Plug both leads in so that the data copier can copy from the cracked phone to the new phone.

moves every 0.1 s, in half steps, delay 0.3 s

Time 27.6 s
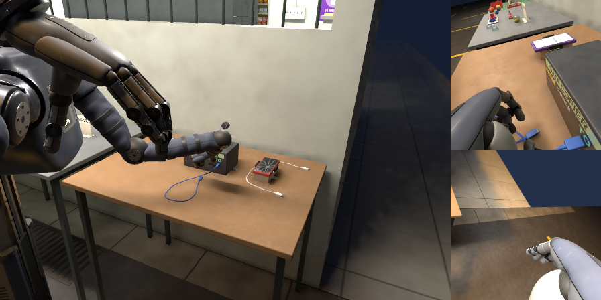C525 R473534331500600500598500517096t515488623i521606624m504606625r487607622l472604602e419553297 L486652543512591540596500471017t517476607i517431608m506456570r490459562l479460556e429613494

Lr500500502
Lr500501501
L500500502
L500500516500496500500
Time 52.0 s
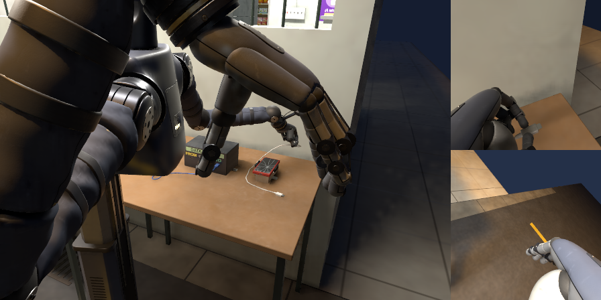C525 R516534316500600500600500494096t515488623i521606624m504606625r487607622l472604602e455553295 L587639576539591484461500408002t518467607i518444609m507455563r490458556l478458551e480600548

L404494484498466500500e432518474
L408498472500464502500e442520468
L416502458500464502500
L426508446498464502500
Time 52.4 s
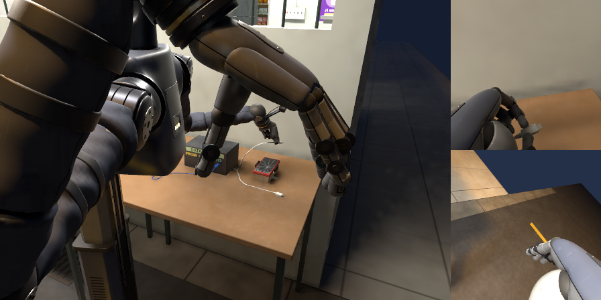C525 R516534316500600500600500494096t515488623i521606624m504606625r487607622l472604602e455553295 L566636575542590493484500401002t518466607i518444609m507455563r490457556l478458551e463604545

L436514434498462502500
L444518424500462502500e488536440
L452520416500464500500e496534438
L458522412500464500500e504534432
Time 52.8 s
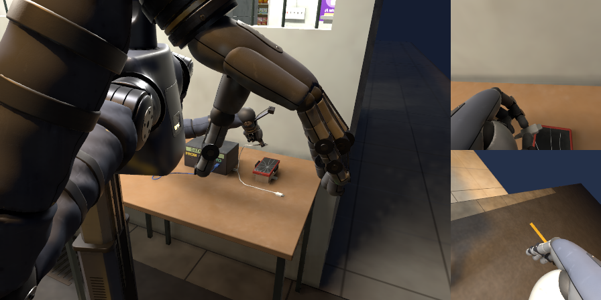C525 R516534316500600500600500494096t515488623i521606624m504606625r487607622l472604602e455553295 L548636565542590505512500401002t518466607i518444609m507455563r490457556l478458551e452609536

L462524410498464502500e512536422
L464526410498464502500e514536410
L472526416500464502500e518530412
L482528428500462502500e528522424
